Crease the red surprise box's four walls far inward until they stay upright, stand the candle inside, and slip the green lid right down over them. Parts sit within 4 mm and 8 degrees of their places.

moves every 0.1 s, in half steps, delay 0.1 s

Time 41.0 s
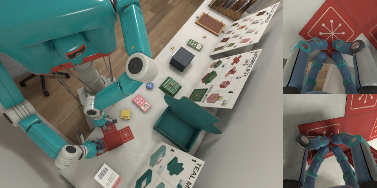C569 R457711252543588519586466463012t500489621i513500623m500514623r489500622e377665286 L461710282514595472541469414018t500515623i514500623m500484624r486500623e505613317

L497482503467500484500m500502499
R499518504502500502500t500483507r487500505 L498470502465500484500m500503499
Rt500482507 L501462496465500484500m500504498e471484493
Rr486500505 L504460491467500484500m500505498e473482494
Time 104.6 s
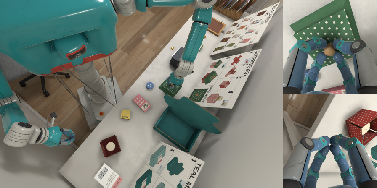C569 R426687262551586500561463430004t500491623i509500624m500509624r491500624e350677301 L561703344500600500593500464017t500514624i515500623m500484624r485500624e565596393

L498498502t500499500i498500500m500503500r502500500
Li499500500m500501500r501500500
Lt500496498i493500497m500507497r507500497
Lt500491495i487500493m500513493r513500493
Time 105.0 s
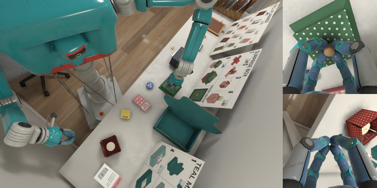C569 R426687262551586500561463430004t500491623i509500624m500509624r491500624e350677301 L560703345500600500593500464015t500514623i514500623m500485623r486500623e565596393

Lt500492496i489500494m500511494r511500494
L500494500t500495497i491500495m500509495r509500495
L496474499i491500496
L486454497500502500500t500494497
